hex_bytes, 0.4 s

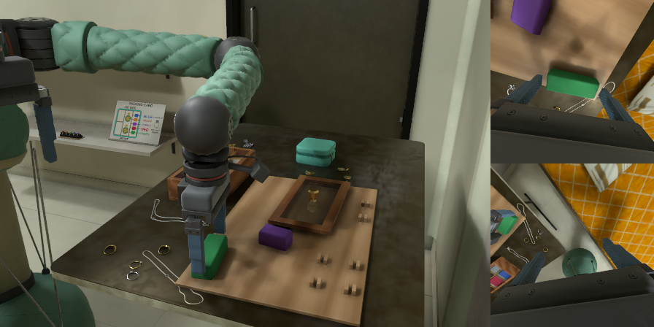R -299 195 474, 0 100 0, -72 0 -70, 110. L -63 399 610, 0 100 0, -22 0 -98, 109. Camera 441, 0 38 92, 100 1 0

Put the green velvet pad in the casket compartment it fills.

80080080080080080000080080080080080080036C
